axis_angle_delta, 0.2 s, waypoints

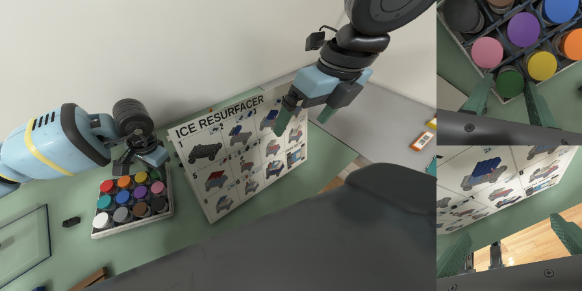R 366 -280 244, 0 0 -100, 0 -100 0, 110. L 471 95 51, -7 10 -99, 74 68 1, 45. Base. Camera 205 -24 477, 57 -20 -80, -33 -95 0

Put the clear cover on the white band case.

left position: 0.0 0.0 0.9; gripper: 5.2
base: 0.0 0.0 0.0
